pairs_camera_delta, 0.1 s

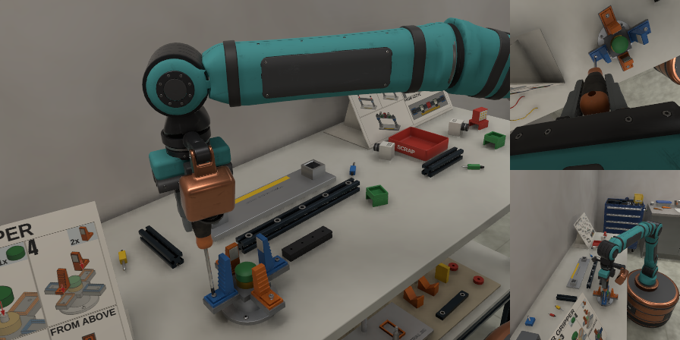R -85 76 726, 9 88 46, 93 -24 28, 31. Camera 620, -9 -88 -47

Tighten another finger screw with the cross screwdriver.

position x=+0 y=+6 z=+4 rotation rx=-0.8 ry=-8.5 rz=-4.6 grip=-10
